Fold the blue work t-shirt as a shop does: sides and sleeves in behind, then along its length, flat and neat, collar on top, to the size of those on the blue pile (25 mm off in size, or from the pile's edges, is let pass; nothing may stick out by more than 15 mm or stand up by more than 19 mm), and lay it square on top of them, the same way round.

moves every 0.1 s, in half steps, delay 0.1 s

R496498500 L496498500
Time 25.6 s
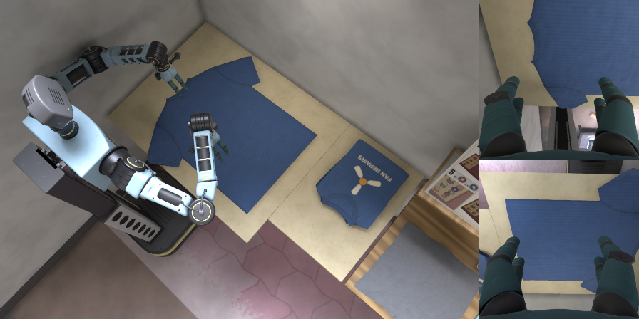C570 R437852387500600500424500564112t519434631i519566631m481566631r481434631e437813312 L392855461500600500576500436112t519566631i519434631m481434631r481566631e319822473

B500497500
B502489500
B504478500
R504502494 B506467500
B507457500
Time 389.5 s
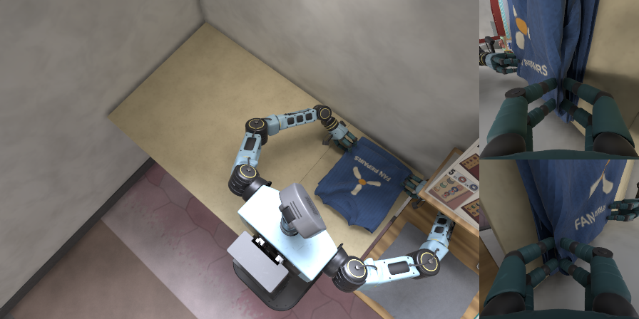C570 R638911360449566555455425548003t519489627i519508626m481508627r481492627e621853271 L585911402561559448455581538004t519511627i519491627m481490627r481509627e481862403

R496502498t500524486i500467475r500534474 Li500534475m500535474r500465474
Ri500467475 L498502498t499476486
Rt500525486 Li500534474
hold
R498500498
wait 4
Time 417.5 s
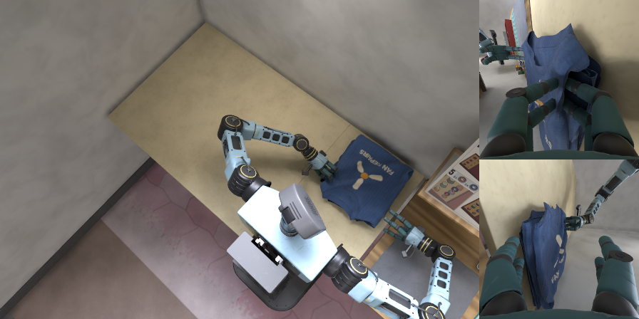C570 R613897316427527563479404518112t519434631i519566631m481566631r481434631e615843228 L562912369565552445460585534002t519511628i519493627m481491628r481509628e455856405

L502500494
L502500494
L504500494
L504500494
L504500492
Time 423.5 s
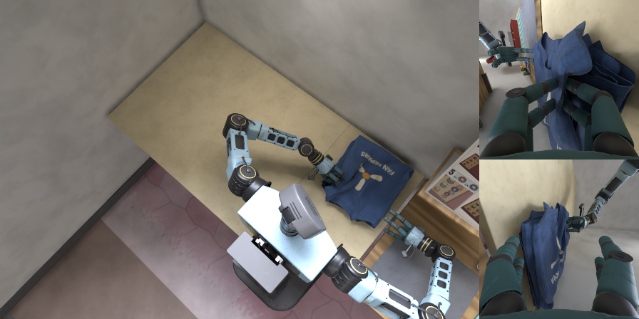C570 R613897316427527563479404518112t519434631i519566631m481566631r481434631e615843228 L568906362566550444462587532002t519511628i519493627m481491628r481509628e460855406

L490496508496500494500
L486496512496500494500
L482498516496500494500
L480498518496500494500
L478498518496500494500
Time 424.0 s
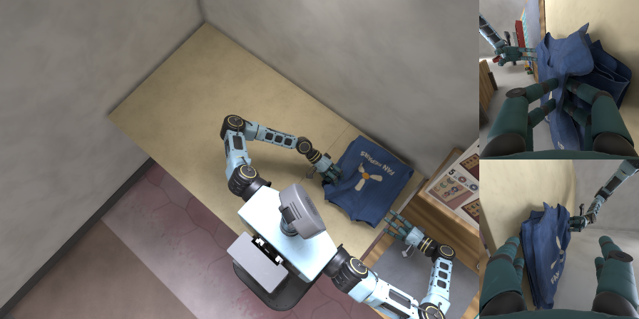C570 R613897316427527563479404518112t519434631i519566631m481566631r481434631e615843228 L567905364568546443465589530002t519511628i519493627m481491628r481509628e457857405

L480498518496500496500m500536473
L482500516496500496500
L484500514
L488500512r500464472
L488504510
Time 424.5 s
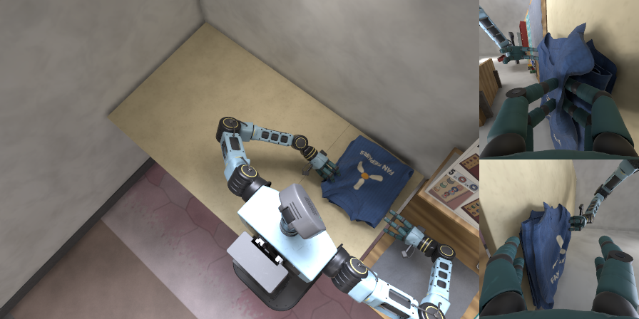C570 R613897316427527563479404518112t519434631i519566631m481566631r481434631e615843228 L563905367569543441468591528002t519511628i519493627m481491628r481509628e453858404

L490506508
L492510506
L494512506
L494514506
L494514504
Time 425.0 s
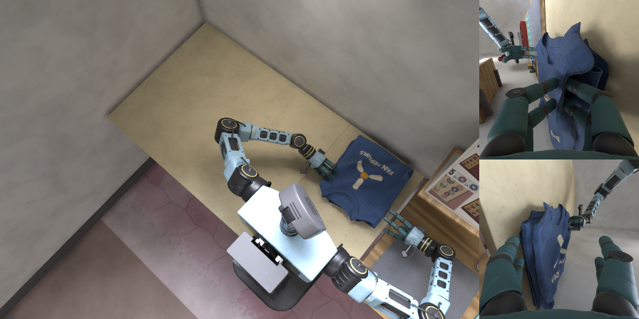C570 R613897316427527563479404518112t519434631i519566631m481566631r481434631e615843228 L562906369569542441468591527002t519511628i519493627m481491628r481509628e451858403

hold
L496506502
hold
hold
hold
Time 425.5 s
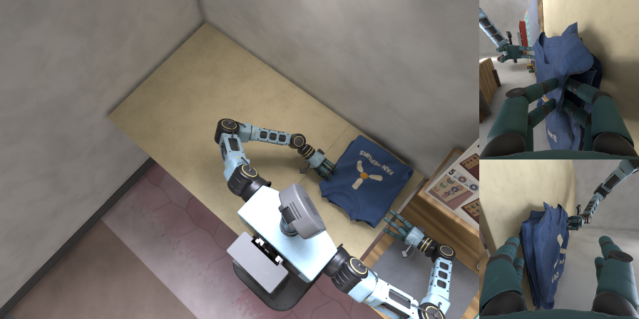C570 R613897316427527563479404518112t519434631i519566631m481566631r481434631e615843228 L561908369569542441468591527002t519511628i519493627m481491628r481509628e451859403

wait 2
L502500496
L504500494
L506502492
L506502492
L506502492
L506502492
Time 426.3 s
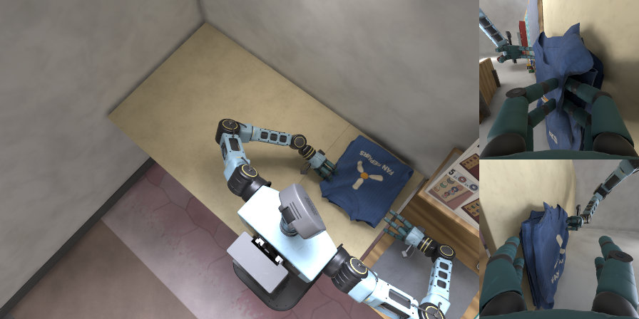C570 R613897316427527563479404518112t519434631i519566631m481566631r481434631e615843228 L562909369569542441468591527002t519511628i519493627m481491628r481509628e452859403

hold
L504500496
hold
L500498498
L500498498
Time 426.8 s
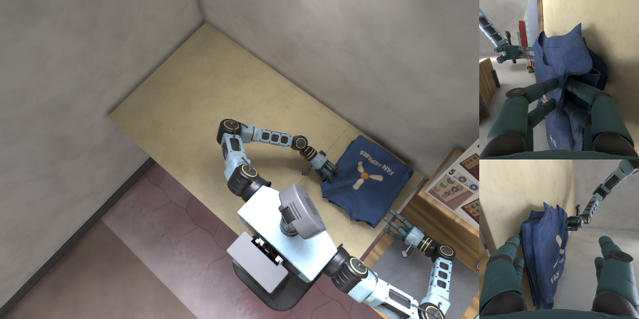C570 R613897316427527563479404518112t519434631i519566631m481566631r481434631e615843228 L563909368569542441468591527002t519511628i519493627m481491628r481509628e453860403

L500496498
L500494498
L500492498m500535473
L500490496t500481491i500525485m500527483r500472483
L500488496498500498500t500497499i500504498m500507497r500493497
L500488496t500509503i500488504m500490503r500510503
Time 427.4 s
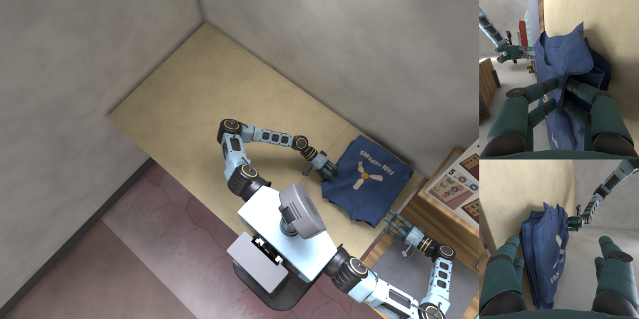C570 R613897316427527563479404518112t519434631i519566631m481566631r481434631e615843228 L564908367569542441468591527002t519511628i519493627m481491628r481509628e454860403

L500488498t500512503i500485504m500486503r500514503
L500488498t500516503i500480504m500482503r500518503
L500488498t500508501i500489502m500489502r500511502
L500490498t500506499i500492500m500492500r500508500
L500490498t500504500i500495500m500495500r500505500
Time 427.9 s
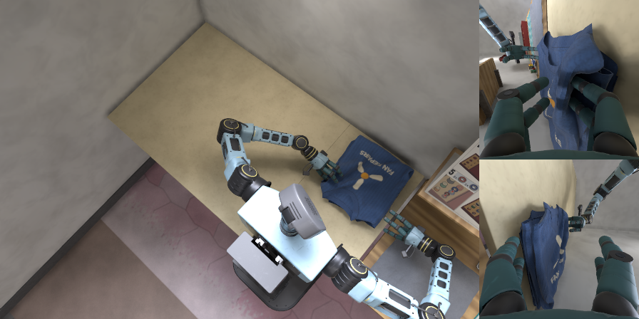C570 R613897316427527563479404518112t519434631i519566631m481566631r481434631e615843228 L564906367569541441468591527034t519525632i519476631m481476631r481524631e453859403

L498490500t500504500i500495500m500495500r500505500
L494490502t500505500i500495500m500495500r500505500
L490492506i500496500
L486492508t500505500i500495500m500495500r500505500
L482494512
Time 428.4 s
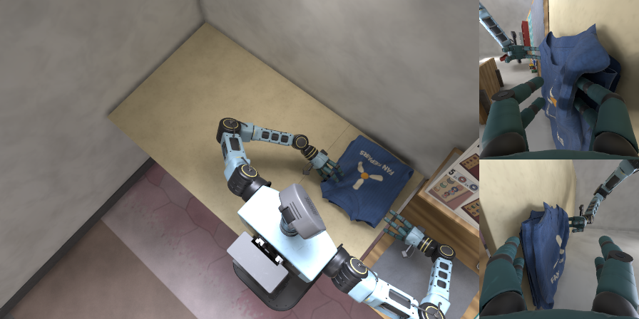C570 R613897316427527563479404518112t519434631i519566631m481566631r481434631e615843228 L564904367569541441468591526046t519531631i519469631m481469631r481531631e453858403

L480492514t500504500i500495500m500495500r500505500e486488500
L476494516e482486500
L474492516t500504500i500496500m500496500r500504500e482484500
L472494518i500497500m500497500
L472492520t500504500i500496500m500496500r500504500
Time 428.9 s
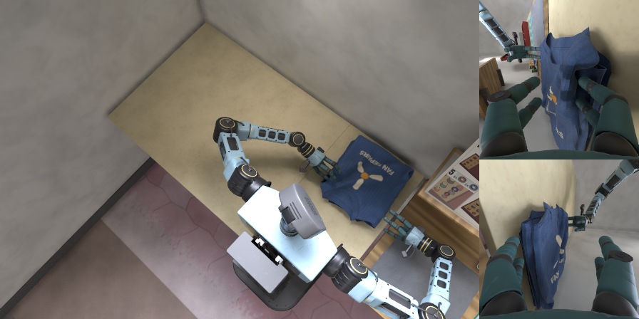C570 R613897316427527563479404518112t519434631i519566631m481566631r481434631e615843228 L560903370569541441468591527056t519536631i519464631m481464631r481536631e449856403

L472494520
L472494518t500504500i500495500m500495500r500505500
L472494516
L474492516t500505500i500495500m500495500r500505500
L474492512
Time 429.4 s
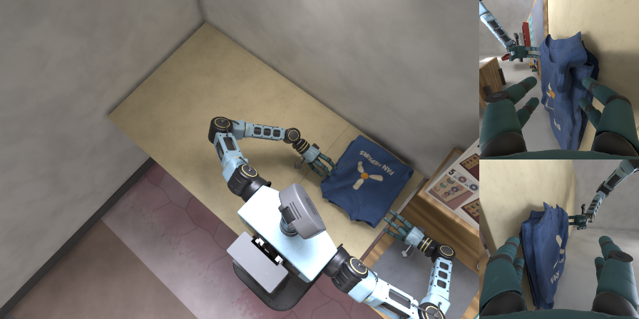C570 R613897316427527563479404518112t519434631i519566631m481566631r481434631e615843228 L555902374569541441468591526066t519541631i519459631m481459631r481541632e445854402

L472492508t500505500i500495500m500495500r500505500
L470490504502500502500
L470488502504500504500t500504500i500495500m500495500r500505500
L468488500504500504500
L468488498504500506500t500504500i500495500m500495500r500505500
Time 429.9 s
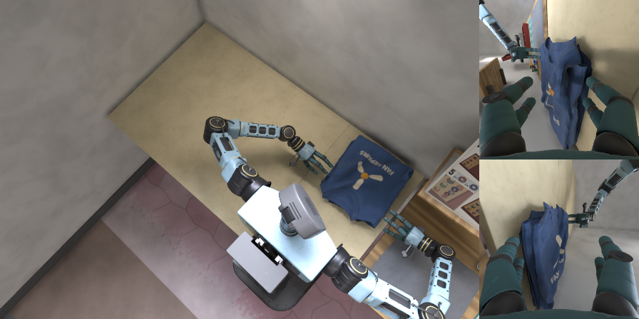C570 R613897316427527563479404518112t519434631i519566631m481566631r481434631e615843228 L550900375569542441468591527078t519547631i519453631m481453631r481547632e440850401

L466486496504500506500
L468486494504502506500
L474490494504502504500
hold
hold
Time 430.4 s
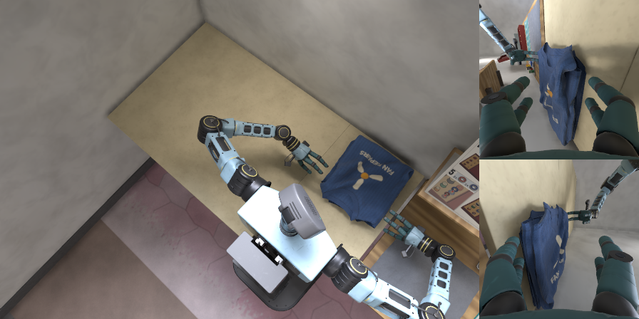C570 R612897316427527563479404518112t519434631i519566631m481566631r481434631e615843228 L544898375567547443464588530086t519551631i519449631m481449631r481551632e435845400

hold
hold
L508486496502500500500t500504500i500497500m500497500r500503500
L518472494502500502500t500507500i500494500m500494500r500506500
L528462492504500504500
L532458490t500506500i500493500m500493500r500507500
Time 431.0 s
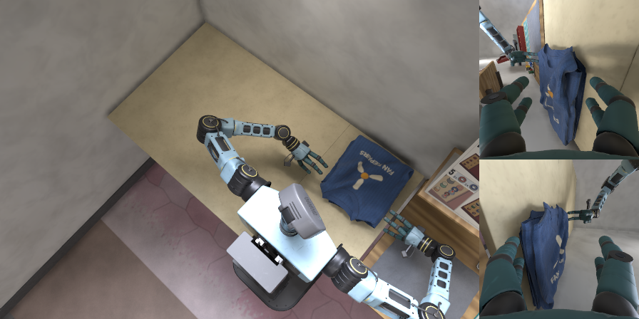C570 R612897316427527563479404518112t519434631i519566631m481566631r481434631e615843228 L544896374567548443464588531091t519554631i519447631m481447631r481553632e435845400

L532460488504500504500
L532464486t499504500i500495500m500495500r500505500
L532468486504500504500
L534472484t500503500i500497500m500497500r500503500
L534478484
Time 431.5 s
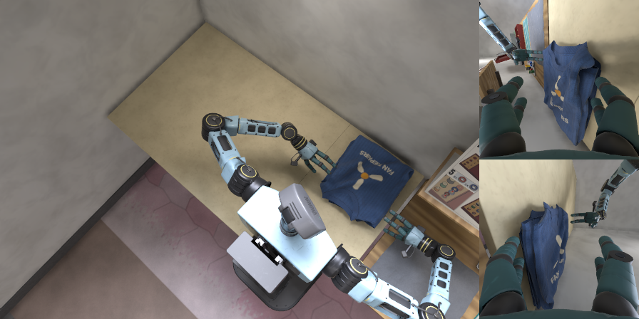C570 R612897316427527563479404518112t519434631i519566631m481566631r481434631e615843228 L551889372565551444461586533107t518562631i519439631m481439631r481561632e440845403

L536484482502500502500t500502500i500498500m500498500r500502500
L538490482504500504500e542502518
L540494480t500501500i500498500m500498500r500502500
L544496478504498504500m500499500
L546498474t500501500m500499500
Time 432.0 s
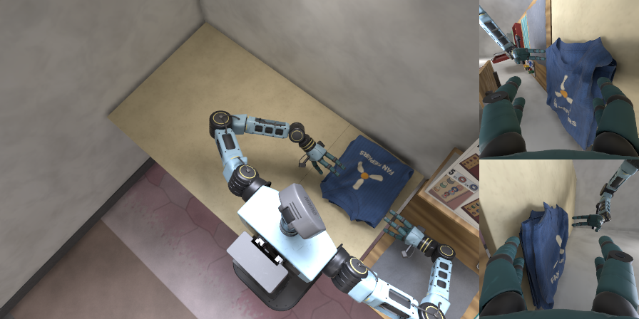C570 R613897316427527563479404518112t519434631i519566631m481566631r481434631e615843228 L558886369564554445459584535112t519564631i519436631m481436631r481564632e447847406

L548498472504500504500
L548500470t500501500i500499500m500499500r500501500
L546500472504500502500
L542502474
L534502478502498502500
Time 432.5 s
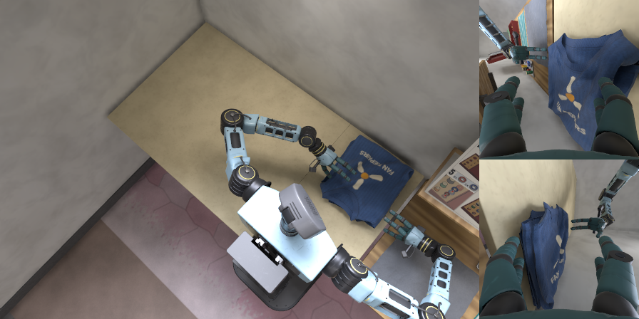C570 R613897316427527563479404518112t519434631i519566631m481566631r481434631e615843228 L568886364563556446457583537112t519566631i519434631m481434631r481566631e458849408

L524502484
L514504488
L508508492
L504516496
L500522498
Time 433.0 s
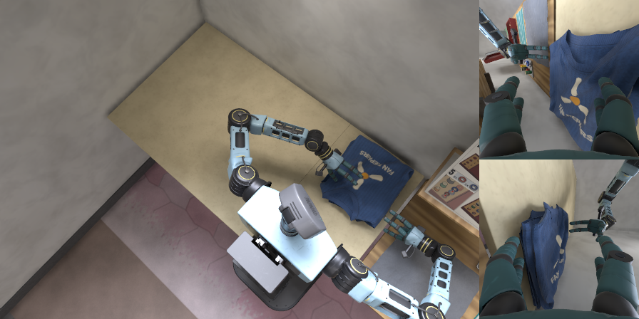C570 R613897316427527563479404518112t519434631i519566631m481566631r481434631e615843228 L573887361562557447456582537112t519566631i519434631m481434631r481566631e465850409

L500524498
L498526498
L496524500
L494520502
L492518504
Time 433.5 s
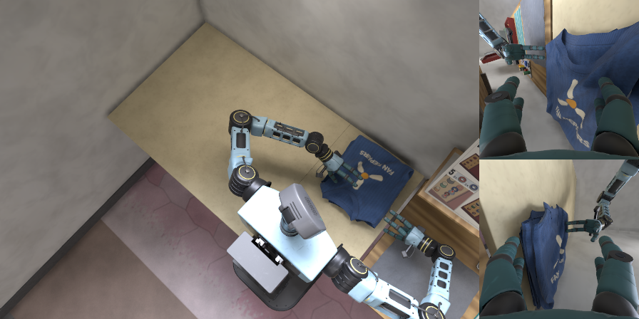C570 R613897316427527563479404518112t519434631i519566631m481566631r481434631e615843228 L574892360562557447456582537112t519566631i519434631m481434631r481566631e465852408

L490518506
L486516510
L484514512
L484514512
L484512510
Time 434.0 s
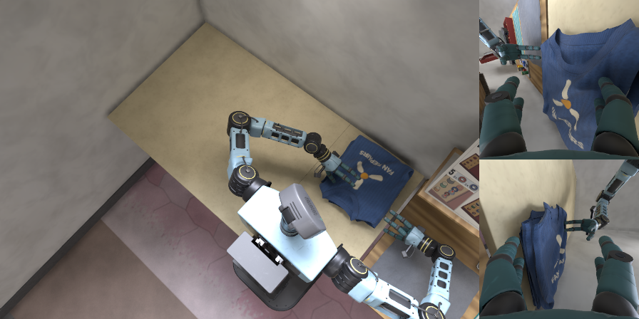C570 R613897316427527563479404518112t519434631i519566631m481566631r481434631e615843228 L572896362563557447456582537112t519566631i519434631m481434631r481566631e463853407

L486512508
L488510508
L490508506
L490508506r500500499
L490508506
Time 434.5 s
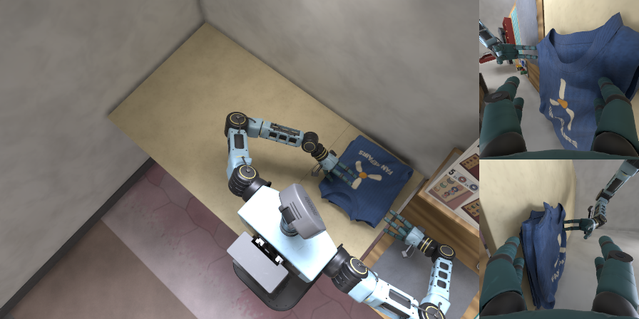C570 R613897316427527563479404518112t519434631i519566631m481566631r481434631e615843228 L570898364563557447456582537112t519565631i519434631m481434631r481565632e461854407

hold
L494504502t500501499r500502499
Lt500502499r500503499
hold
Lr500504499
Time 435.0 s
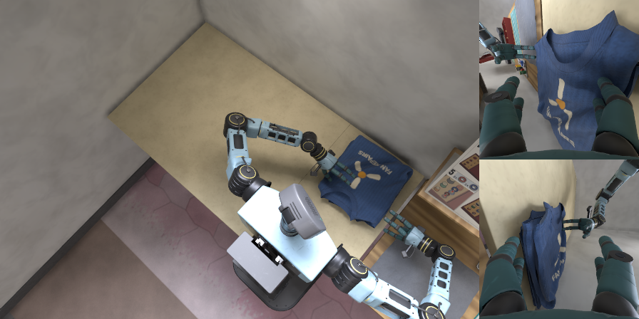C570 R613897316427527563479404518112t519434631i519566631m481566631r481434631e615843228 L569899364563557447456582537112t519565631i519434631m481434631r481565631e460854407

Lt500503499
hold
Lr500503498
Lr500503498
hold
Lr500504499
R498498504
R496496512
R494494522
R492494528500498502500
R490494530e508506518 L496500502
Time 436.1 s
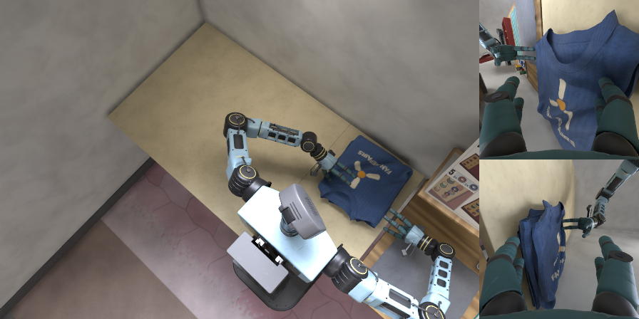C570 R612897318427527563479404518112t519434631i519566631m481566631r481434631e615843228 L569899364563557447456582537112t519566631i519434631m481434631r481566631e460854407

R490496528502500502500e508504518
R488496526
R486498522
R484498520
R484498518
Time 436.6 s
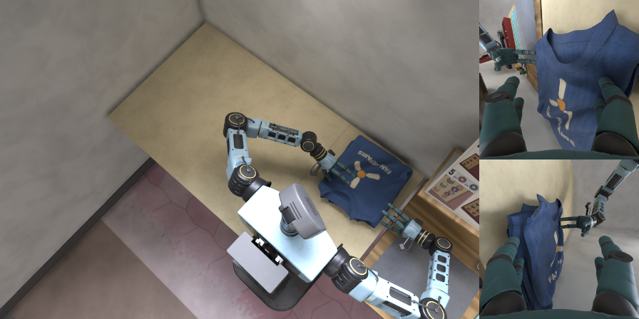C570 R611896323427526563480403517112t519434631i519566631m481566631r481434631e616844231 L569899365563557447456582537112t519566631i519434631m481434631r481566631e460854407

R484498518502500502500
R484498518 Lr500502498
R482498516
R482498514
R482498514 Lt500501500
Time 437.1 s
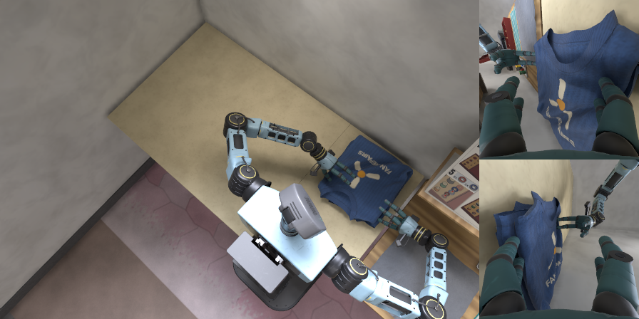C570 R608896327426525563481403516112t519434631i519566631m481566631r481434631e617845233 L569899365562557447456582537112t519566631i519434631m481434631r481565631e460854407

R482498514 Lr500503499
R482496514502500502500
R482494514
R482492514 Lr500503500
R482490512
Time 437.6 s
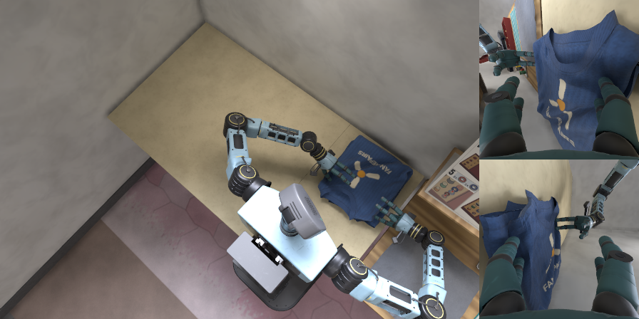C570 R605896329426524563482403515112t519434631i519566631m481566631r481434631e617846233 L569899365562557447456582537112t519566632i519434631m481434631r481566630e460854407

R482488512502500502500 Lt500502499
R484490512
R484492512
R484494512
R482496512
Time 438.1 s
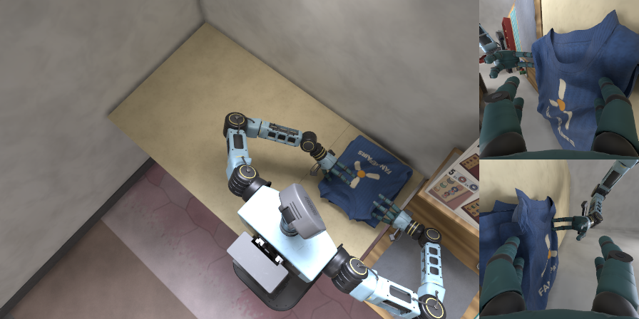C570 R602894332426522563483403514112t519434631i519566631m481566631r481434631e617846234 L569899365562557447456582537112t519566631i519434631m481434631r481566631e460854407

R482498512e498512502
R484500512e496518502 Lt500501499
R484502510
R484502510 Lr500502498
R486502508
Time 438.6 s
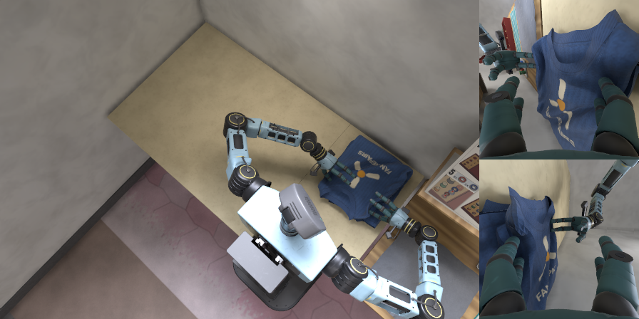C570 R599894334426522563483403514112t519434631i519566631m481566631r481434631e616848234 L569899365562557447456582537112t519566631i519434631m481434631r481566631e460854407

R488504508
R492508506e496516504
R494512504e494520502 Lr500503499
R494514502e494522504
R494514502e496518504
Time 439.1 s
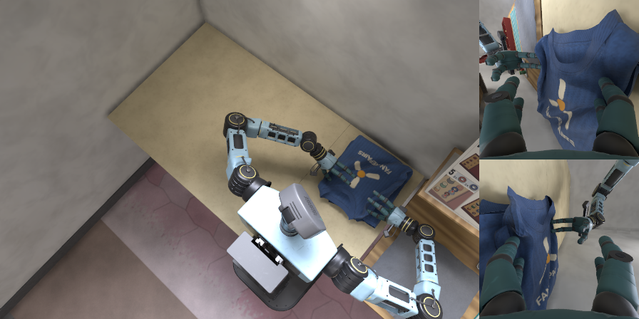C570 R598895336426522563483403514112t519434631i519566631m481566631r481434631e616851235 L569899365563557447456582537112t519566631i519434631m481434631r481566631e460854407

R494512502e496516504
R494510502e496514504
R494506504
R492502504r500499499
R492500506
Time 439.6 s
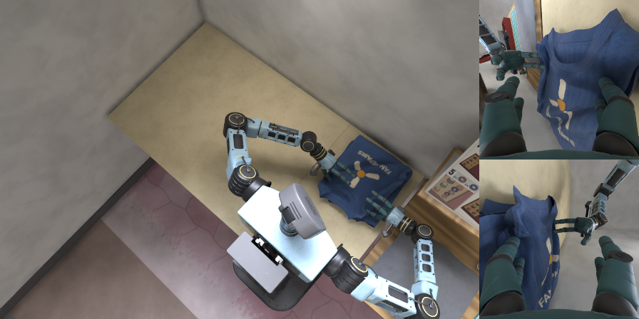C570 R597898336426522563483403514112t519434631i519566631m481566631r481435632e615853235 L569899365562557447456582537112t519566631i519434631m481434631r481566631e460854407

R490500506 Lr500502500
R490500506t500499499e496514502
R488500506e496516504
R488500508t499499499r500498499 Lt499501500
R488498508
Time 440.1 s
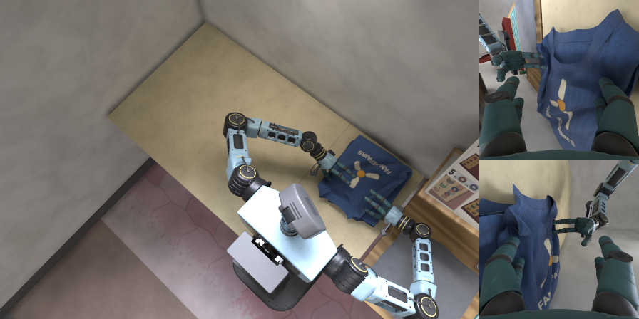C570 R595898337426522563483403514112t519434631i519566631m481566631r481435631e615855235 L569899365562557447456582537112t519566631i519434631m481434631r481566631e460854407

R486498510
R484500510t500499500 Lt500501500r500501499
R484500512r500499500
R484500512
R484500512 Lt501500500
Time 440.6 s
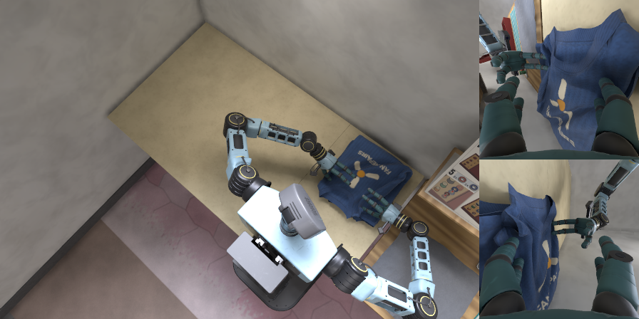C570 R593898339426523563483403515112t518433631i519566631m481566631r481433631e614856236 L569899365562557447456582537112t518566631i519434631m481434631r481566631e460854407

R482500512t501500501
R482500512
R482498512
Rt500501500
Rr500500501
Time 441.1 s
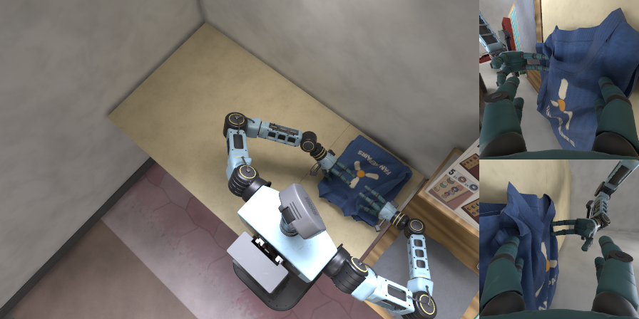C570 R590898342426523563483403515112t519433632i519566631m481566631r481433631e614857237 L569899365562557447456582537112t519566631i519434631m481434631r481566631e460854407

hold
hold
Rr500501500
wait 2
Rt500500499
hold
Rt500499499
hold
Rt500499500r500499499
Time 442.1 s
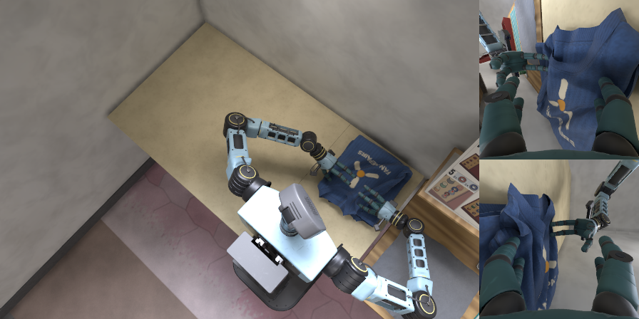C570 R590898342426522563483403514112t519434631i519566631m481566631r481434631e614858237 L569899365562557447456582537112t519566631i519434631m481434631r481566631e460854407

R498498500
R498496500
R498494498
R500492498
Rt500500501
R502496496 Lr500501500
R502498496
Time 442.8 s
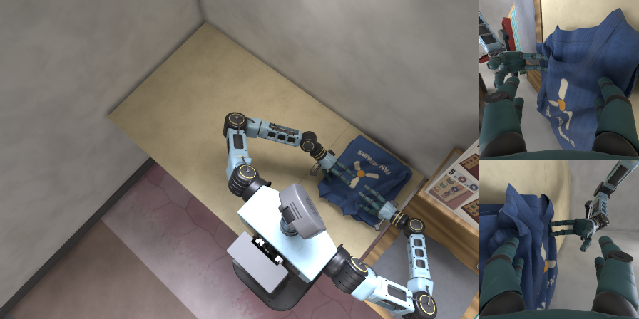C570 R590897342426522563483403514112t519433631i519566631m481566631r481434631e615857237 L569899365562557447456582537112t519566631i519434631m481434631r481566631e460854407

R504498494t500501500
R506498492r500500501
R508498490 Lt500500499
R510500490
R512500490 Lr500502499
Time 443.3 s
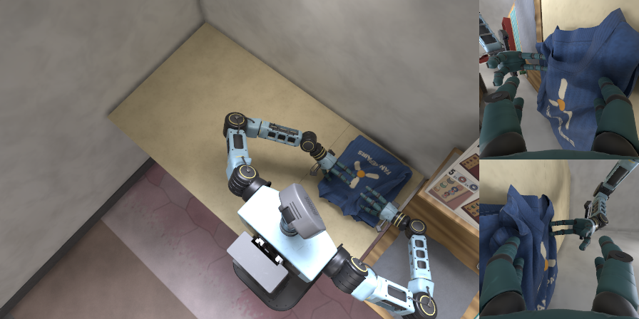C570 R591896341426522563483403514112t519434631i519566631m481566631r481434631e614857236 L569899365562557447456582537112t519565631i519434631m481434631r481566631e460854407

R512500488
R512498488 Lt499501500
R512498486
R512498488 Lt500502500
R512498488
